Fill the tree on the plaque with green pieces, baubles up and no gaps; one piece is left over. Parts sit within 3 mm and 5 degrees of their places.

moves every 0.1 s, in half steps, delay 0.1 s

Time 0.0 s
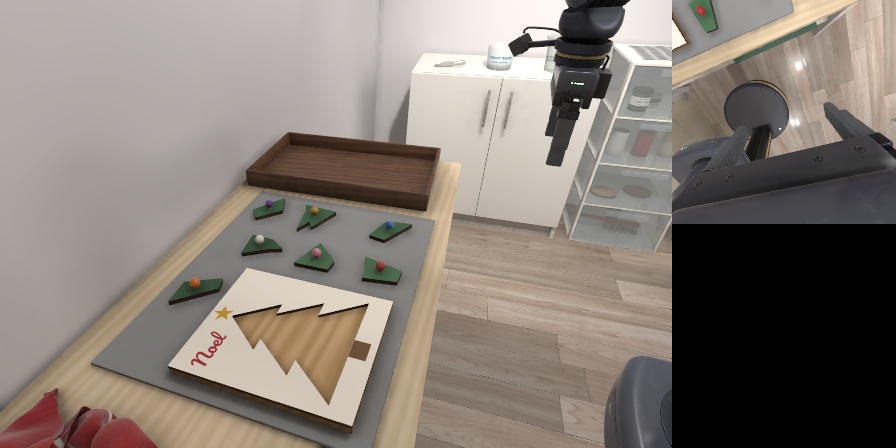C535 R586572402500600499537501593110e601480326

hold
B504497499
B512488497
B524476495
B533467493
B538463491
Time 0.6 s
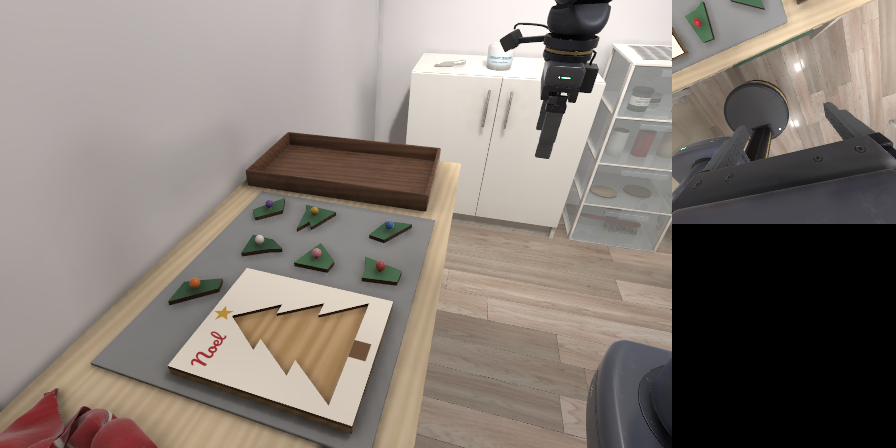C535 R583572411500600500538500593110e598480333

B536464491
B531470493
R502498496 B522478495
B511489498
hold
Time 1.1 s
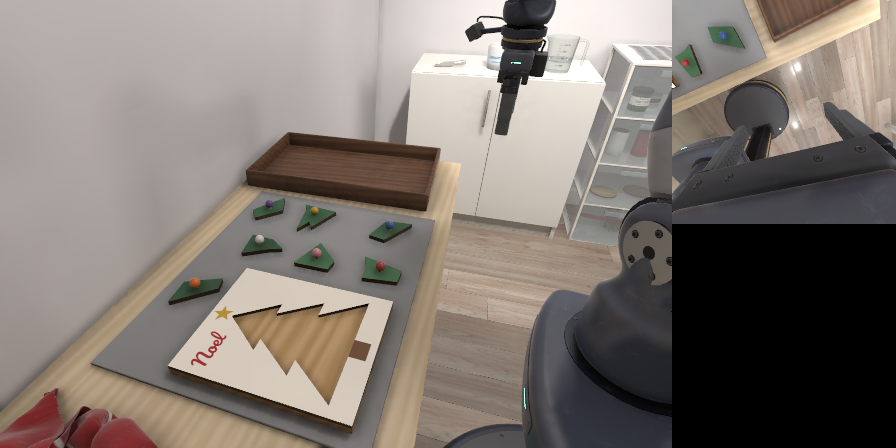C535 R577573434500600499540501592110e589480356

hold
hold
hold
hold
hold
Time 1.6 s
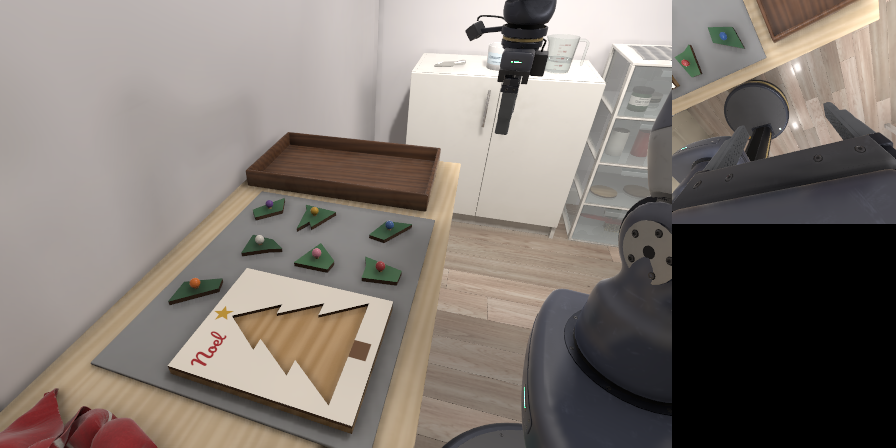C535 R577572433500600499540501592110e589480357

R479514496500500500492
R457528492500500500480
R438540489
R429548489500500500480
R425552489
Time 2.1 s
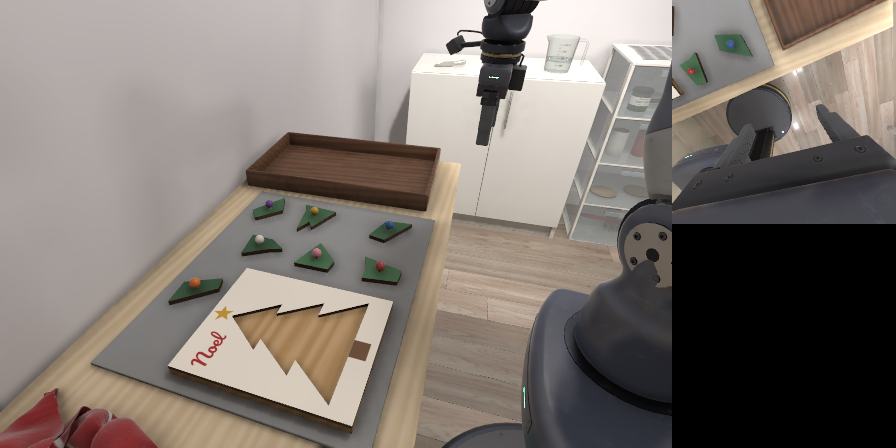C535 R567579432500600499540500592086e587481359

R421552487502500501484
R421550487
R423550488501500503483
R423552488
R423552488500500500485
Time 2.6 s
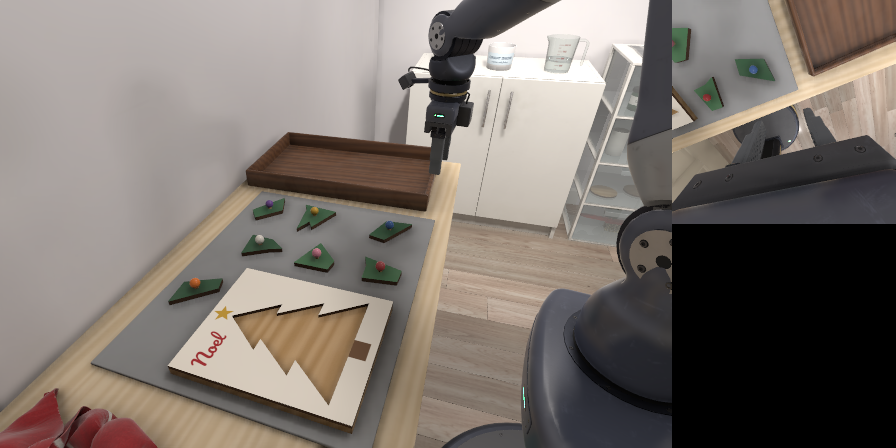C535 R546593428500600500540500592052e577484366

R428554488
R434558489499500502492
R446562491501500503500
R461562494
R475552496
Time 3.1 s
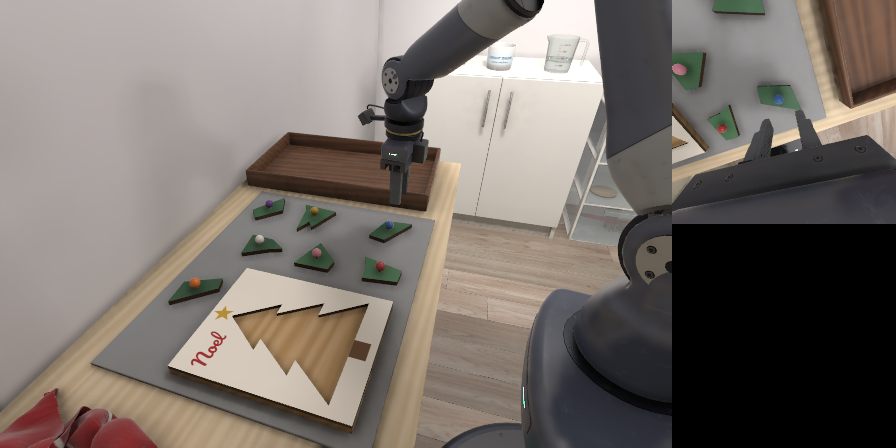C535 R528609425500600500540500592035e565492374

R489536499
R498522499
R501512498
R501506498
hold
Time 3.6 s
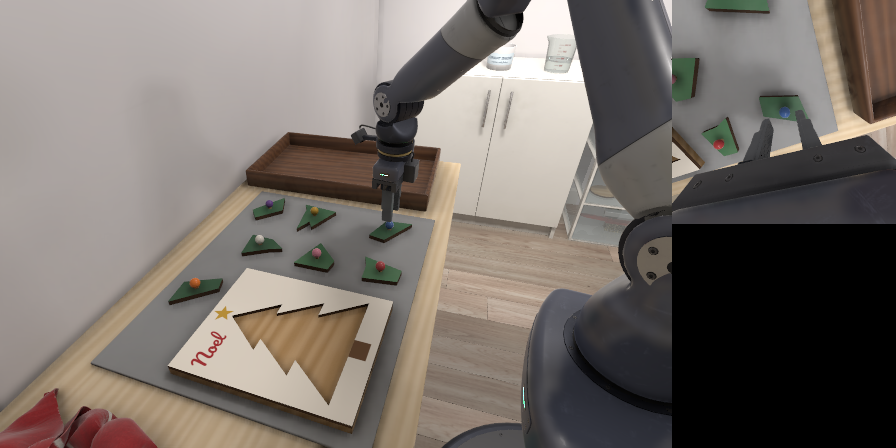C535 R526617425500600500540500592035e560496379

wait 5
R503498499
hold
hold
R500498500
R500500500
R502514501
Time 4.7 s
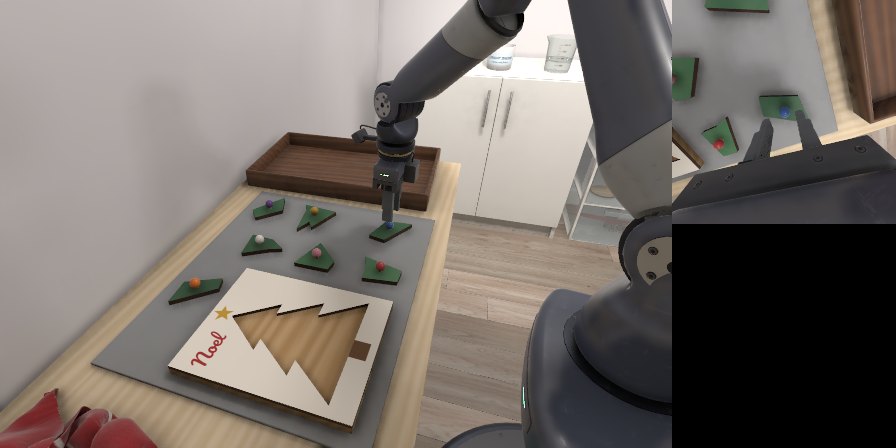C535 R526617425500600500540500592035e560496379

R501530503
R501536503
R500532500
R501520498
R501508498
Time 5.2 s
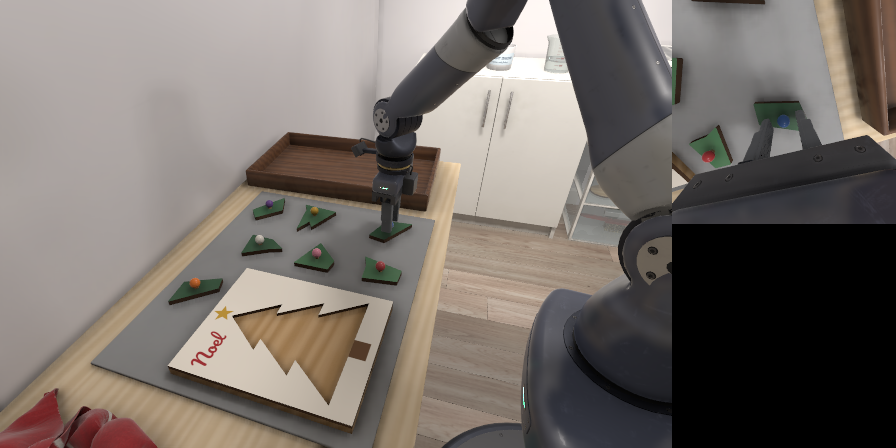C535 R526625425500600500540500592035e558500382

hold
R503500499500500500479
hold
hold
R500498500
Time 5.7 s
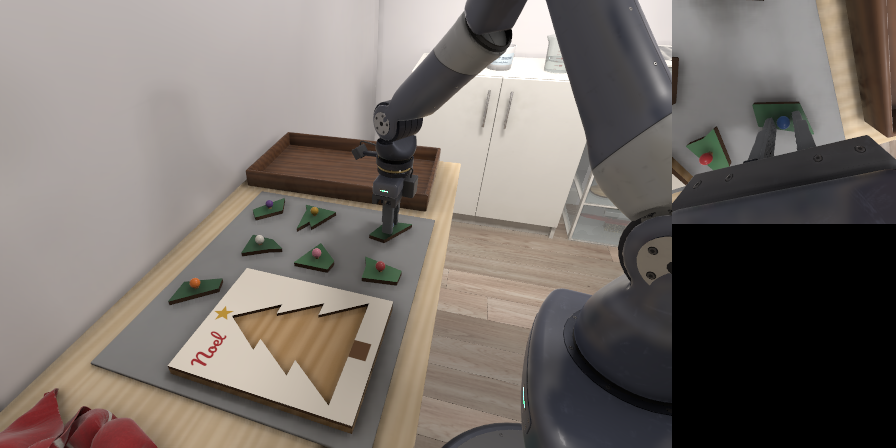C535 R526626425500600500540500592022e557500383

hold
hold
R501496498500500500496
R501484498
R501470498
R500462500
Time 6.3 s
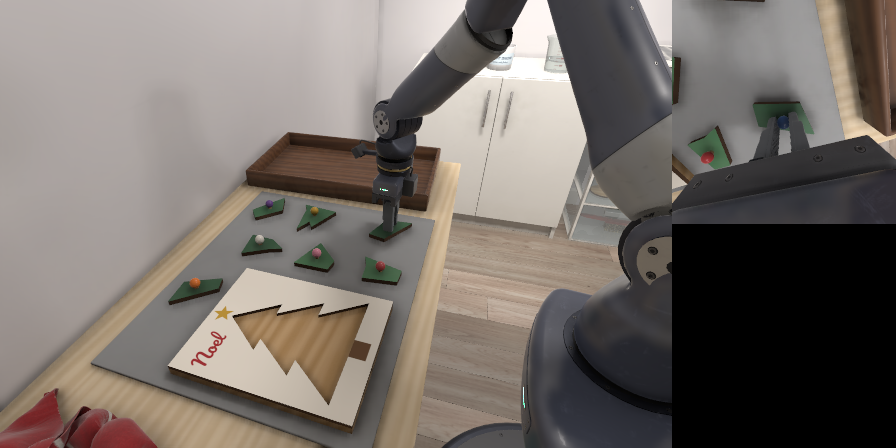C535 R526624425500600500540500592017e558500382

R500464500
R500478500
R503492499
hold
hold
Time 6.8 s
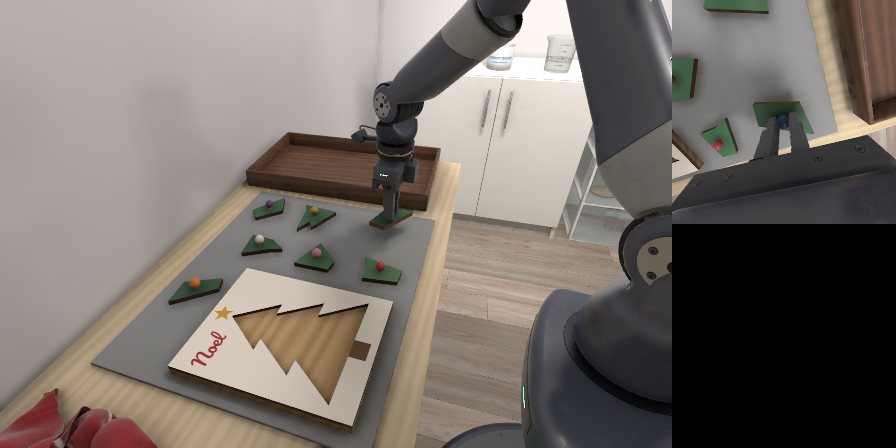C535 R526617425500600500540500592017e560496379

R496482487500508500500
R489466472500516500500
R479468444500530500500
R472480419500544500500
R465490406500550500500
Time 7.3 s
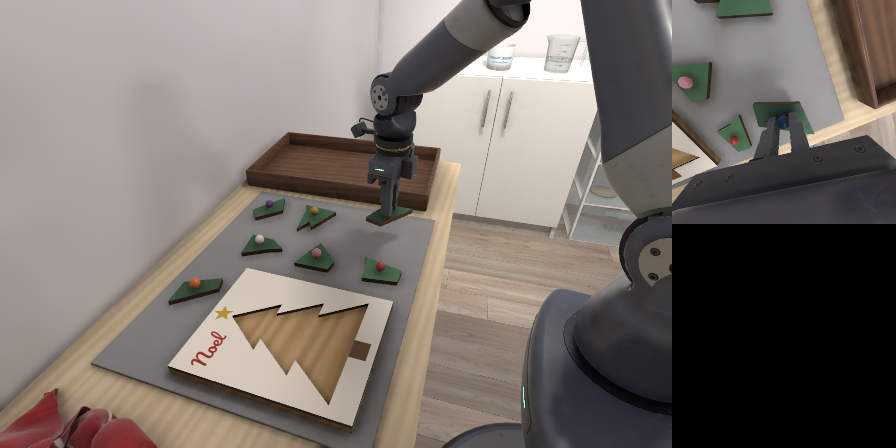C535 R524613419500600500551500586017e561493374

R464498403499552502500
R464500403499554502500
R465498404497552501500
R464500403497552501500
R463500405499554502500
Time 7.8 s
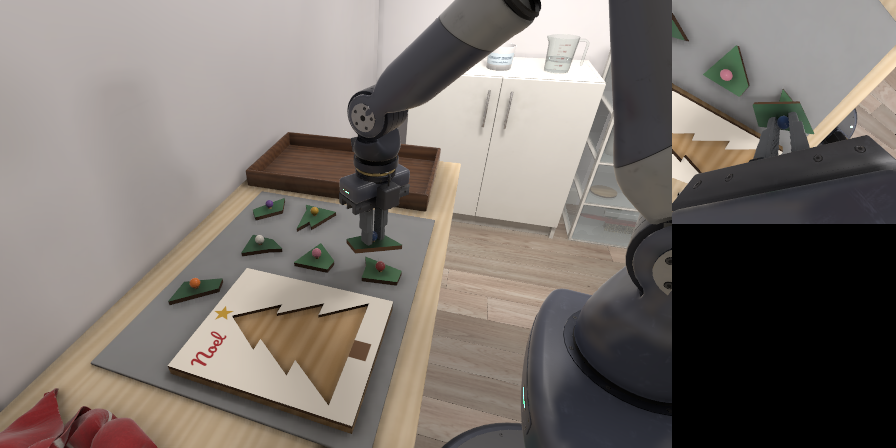C535 R514611393501600501586499552017e558488360

R464500403499554502500
R465498404499554502500
R465498404497554501500
R463500405497552501500
R463500405499552502500
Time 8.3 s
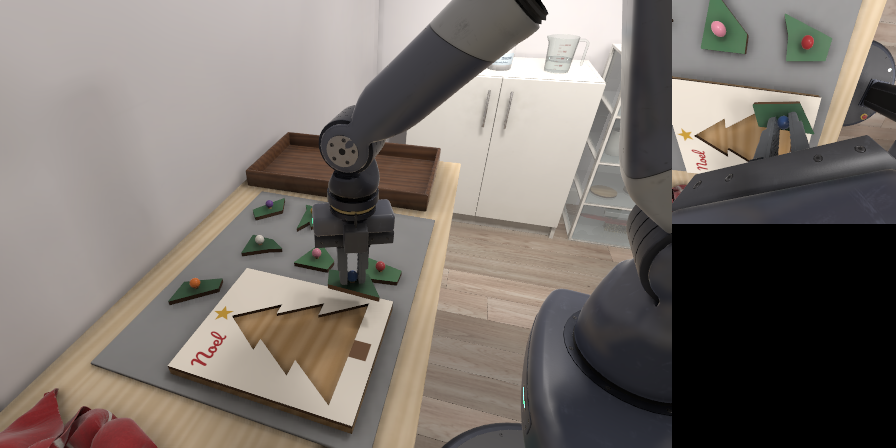C535 R503611364500600500600500499017e553487346

R463500405499554502500
R466506411497550501500
R470512422497544501500
R480520447499532502500
R489524472500516500500
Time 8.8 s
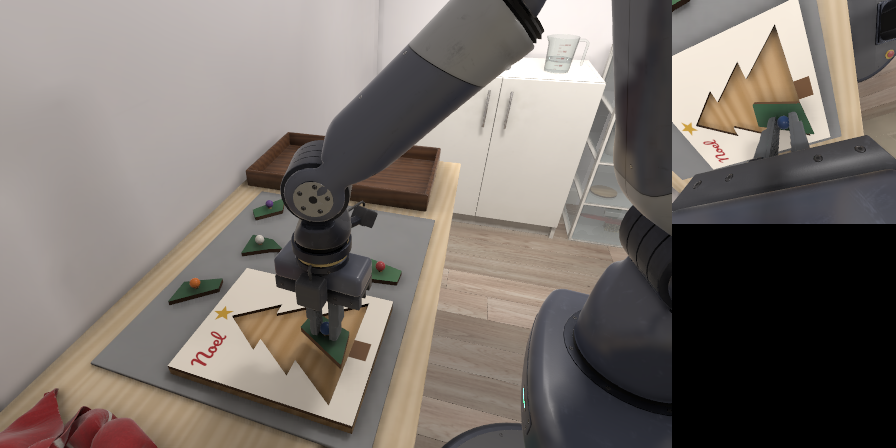C535 R495613342500600500591500459017e548489338

R498520490498506499500
R501512498
hold
hold
hold
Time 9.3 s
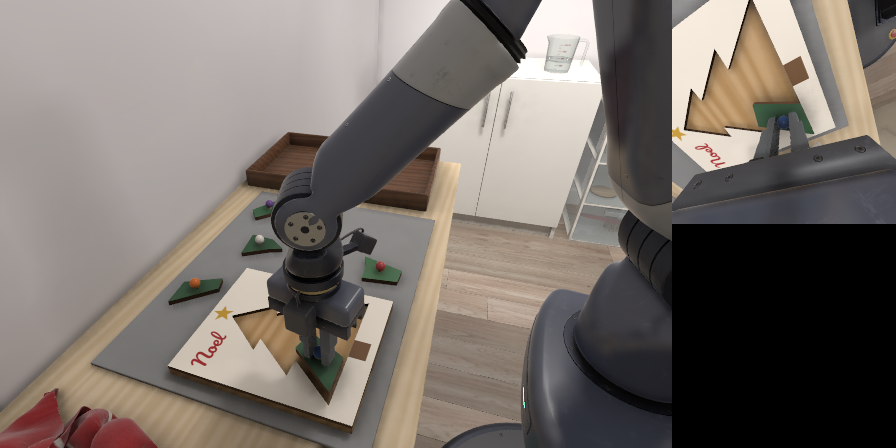C535 R493618339501600500588499452017e544491336

hold
R498506504
R496514507
R497516505
R502514501
R503510495
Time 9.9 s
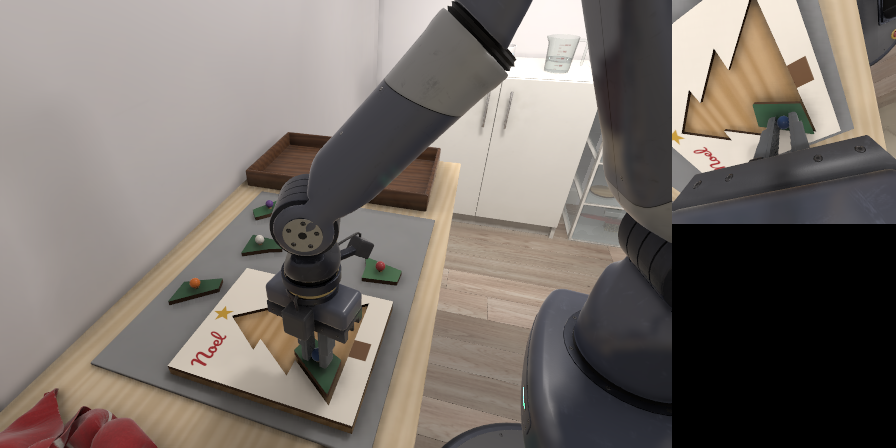C535 R493620339501600500588499452017e542492337

R502504492
R501502494
hold
R503502499
hold
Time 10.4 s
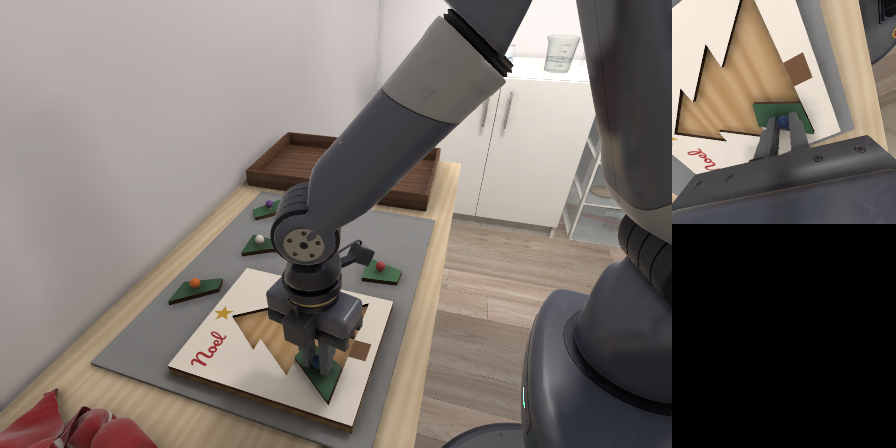C535 R493622338501600500588500452017e540493336

R502502501
hold
hold
hold
R502498501500500500517
hold
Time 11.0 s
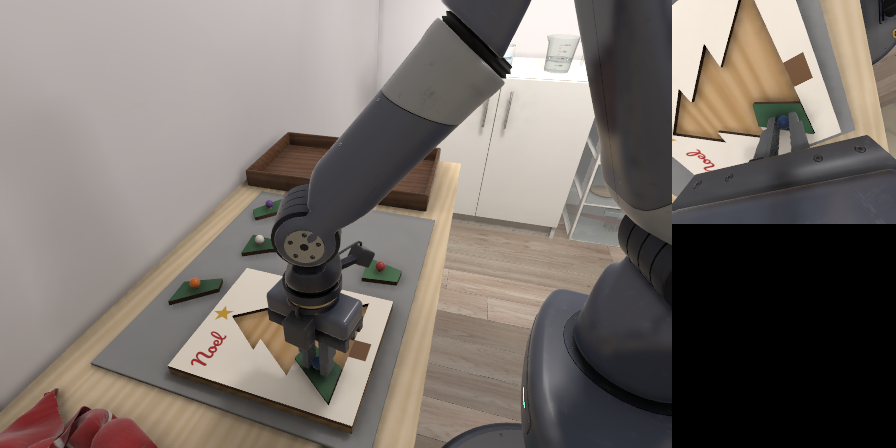C535 R493622338500600500588500452017e540494336

hold
hold
R504488506
R508468515
R518460536
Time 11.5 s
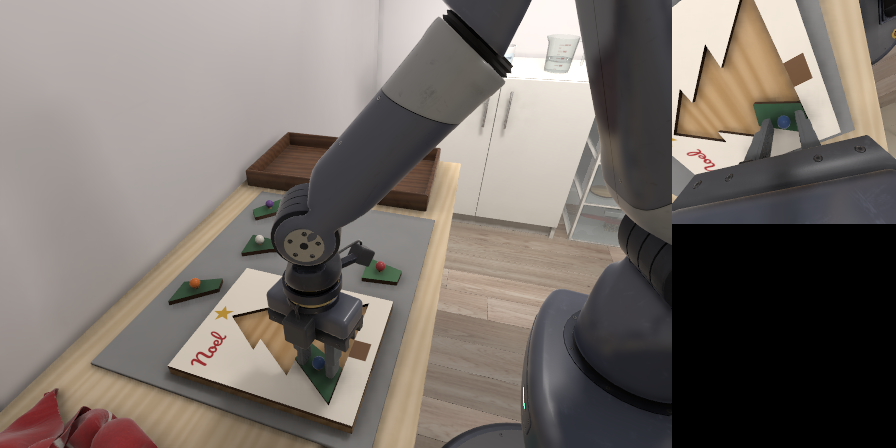C535 R493621338501600500588499452034e541493336

R533468564502502501500
R542482586
R544492594
R544498594500502500500
R544500594
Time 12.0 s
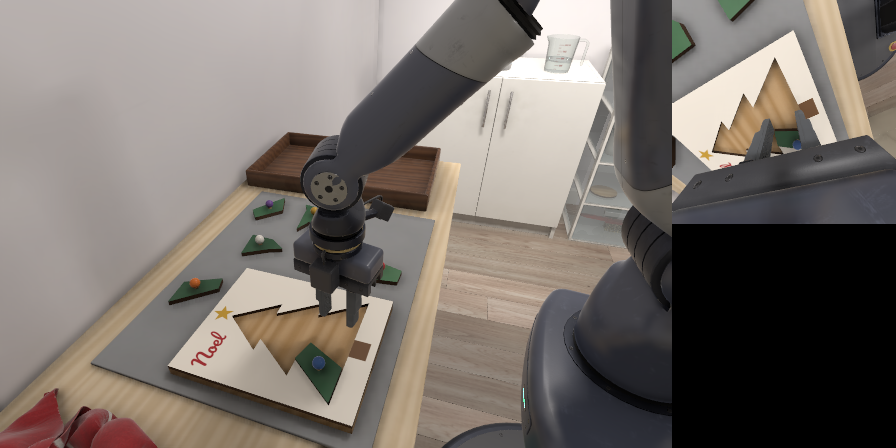C535 R501615356500600500587500451034e550488344

R546500595
R546500595
R545500592
R542502586501502498500
R534508571
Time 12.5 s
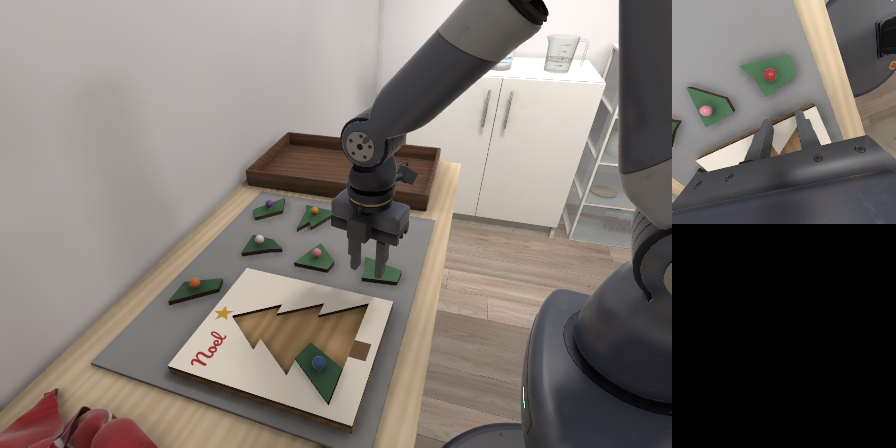C535 R513615381500600500587500451034e556488356

R523512547
R512512526
R505510512
R503506504
hold
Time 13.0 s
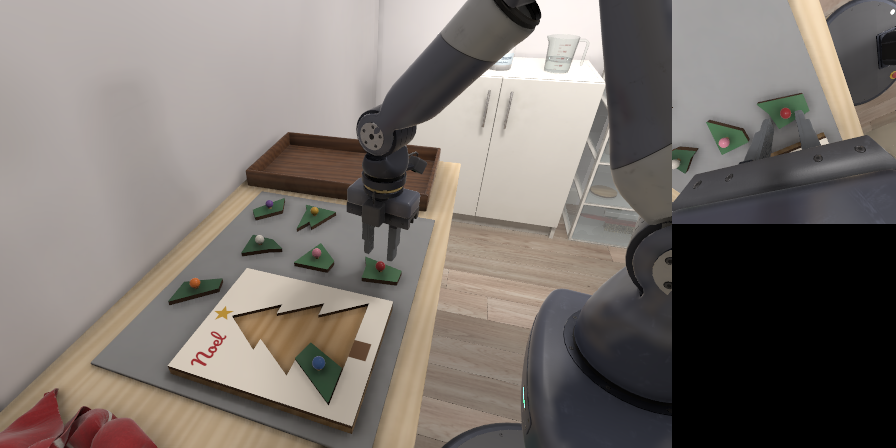C535 R518618393500600500587499450034e556490363

R500500500
hold
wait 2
R504512497
R504526496
R502532496
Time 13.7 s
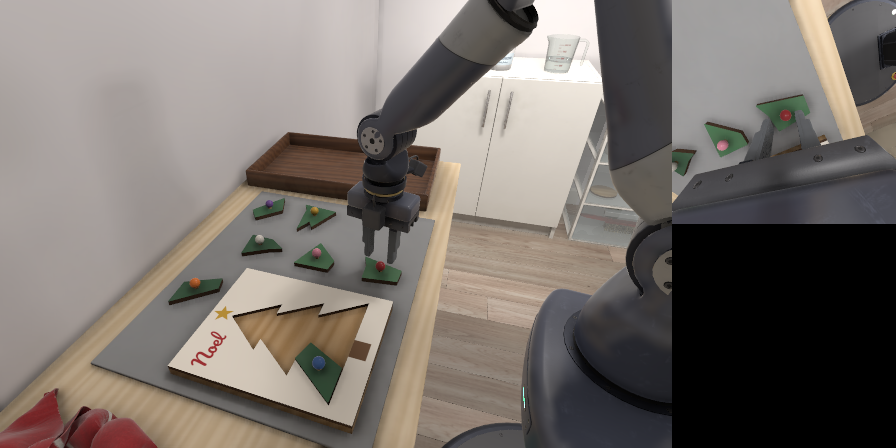C535 R519621393500600500587500450034e554491364

R501528498
R503518499
hold
hold
R500500500500500500480
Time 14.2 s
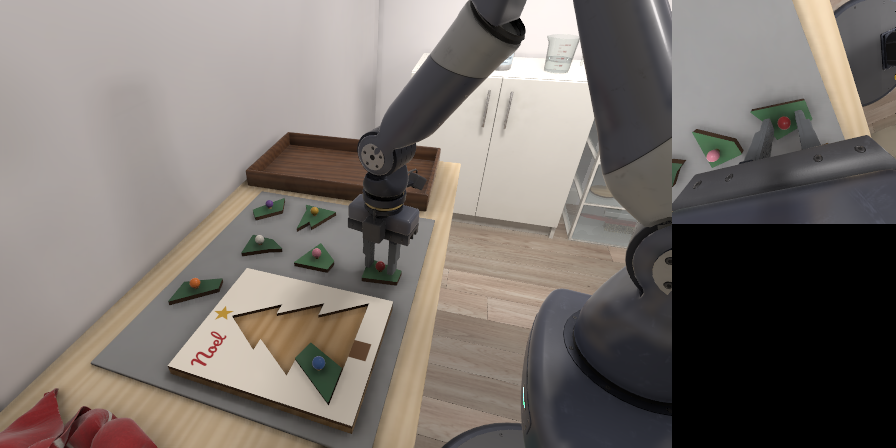C535 R519625393500600500587500450034e552493366

hold
hold
hold
R503496499
R503482499
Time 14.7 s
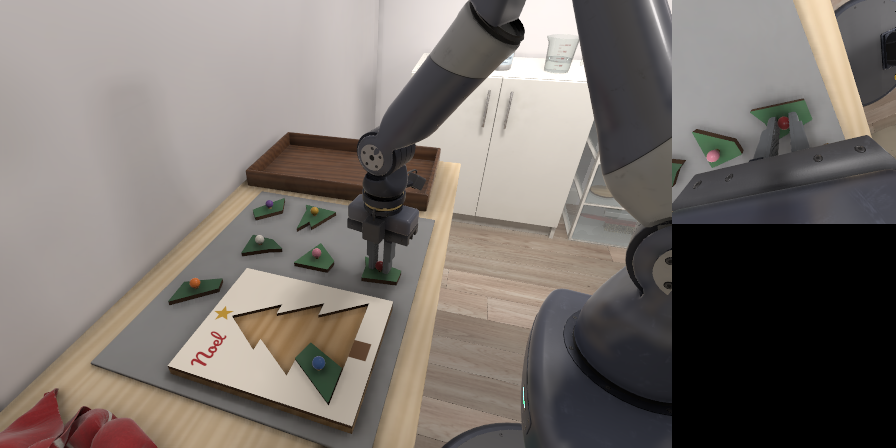C535 R519625393501600500587499450017e552493366

R500468500500500500496
R500462500
R502466501
R502478501
hold
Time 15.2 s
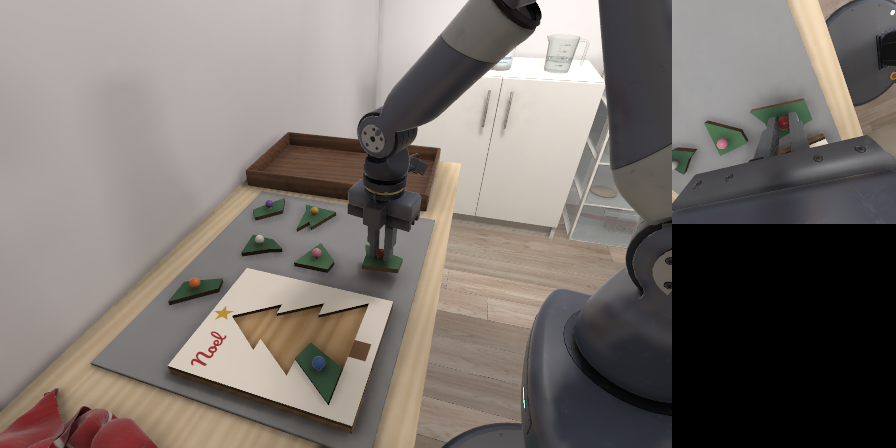C535 R519617393501600500587499450017e556490363

hold
hold
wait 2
R493484492502486501500
R486472484500470500500
R476474472500450500500
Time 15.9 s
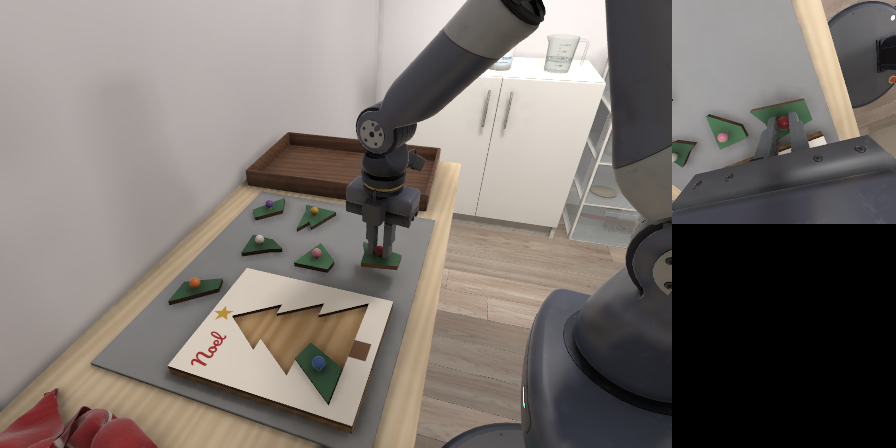C535 R517615391500600501590500456017e557489361

R467484463500432500500
R463490459500424500500
R464496460500424500500
R464498460500424500500
R464500460498424499500
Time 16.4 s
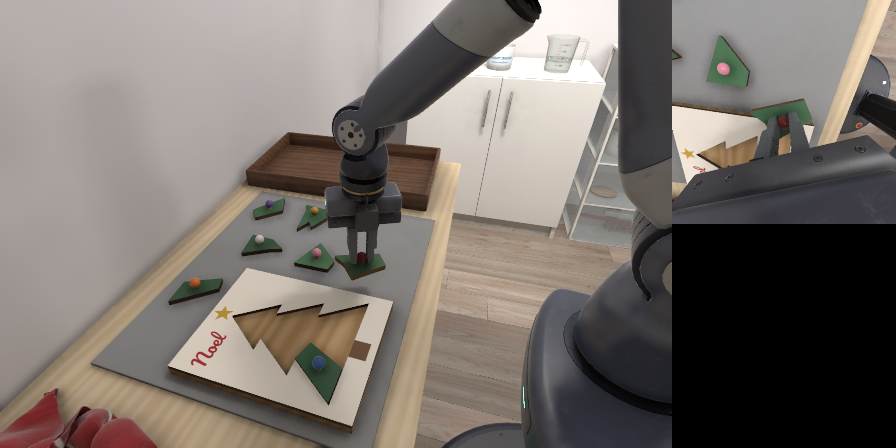C535 R508612381500600501598499520017e556488355

R464500460498424499500
R463500459500424500500
R463498459499424502500
R464498460499422502500
R464500460500422500500
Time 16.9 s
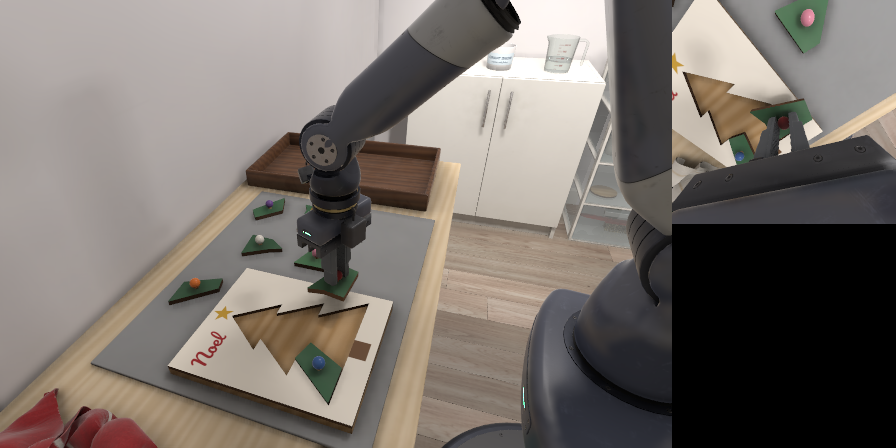C535 R498612370500600500561500580017e550489351

R463500461500424500500
R464498460500424500500
R464498460500424500500
R464500460500424500500
R463502461500424500500
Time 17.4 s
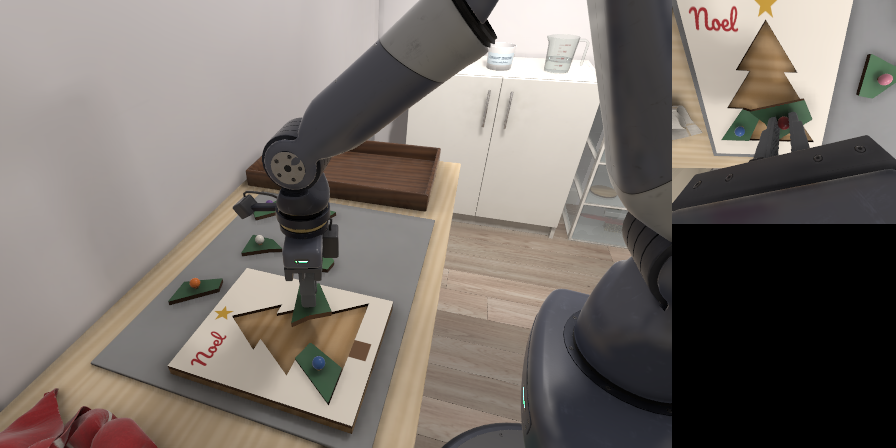C535 R487612358500600500485500599017e544492345

R465506462500426500500
R469514464500432500500
R477520475499450502500
R487522487499470502500
R496516494500486500500
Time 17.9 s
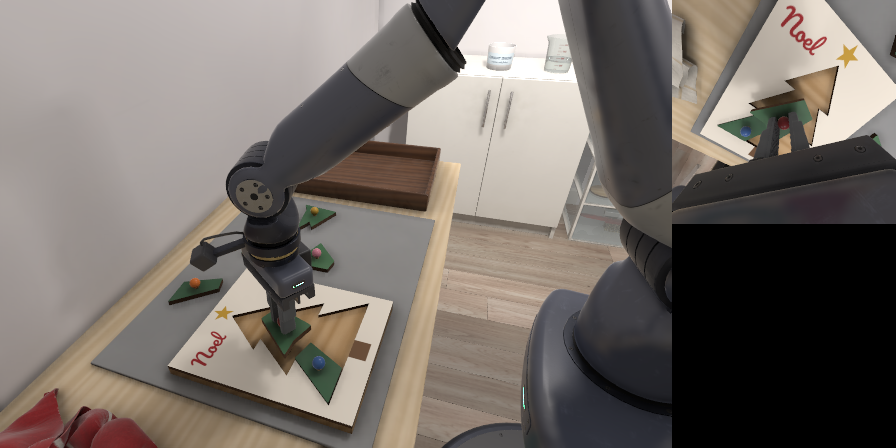C535 R480616350500600500439500579017e538495342

R499510497500496500500
R500504500
hold
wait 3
R504504502
R504510502
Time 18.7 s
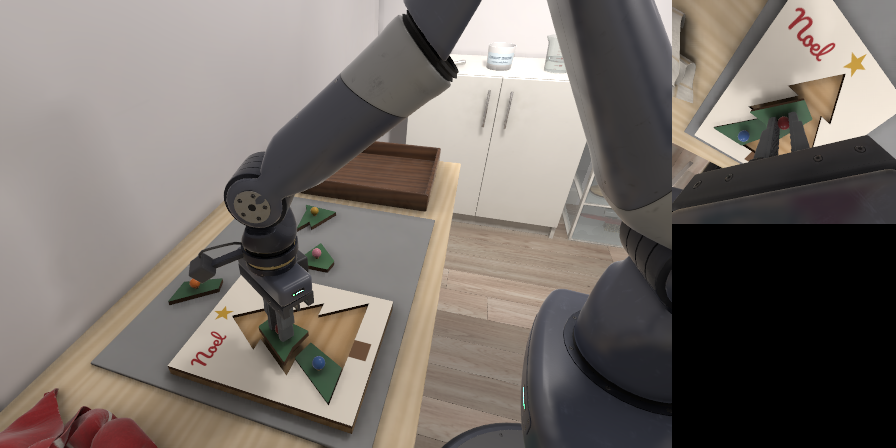C535 R479618350500600500436500577017e536497342

R504514502
R503516499
R503510495
R503504490
R504500493
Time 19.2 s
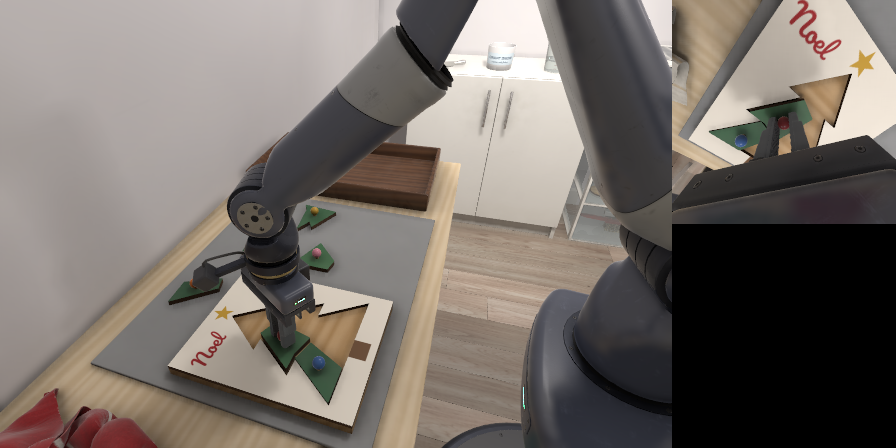C535 R479622349500600500436500577017e534499342

R504502497
R502502501
hold
R500500500
hold
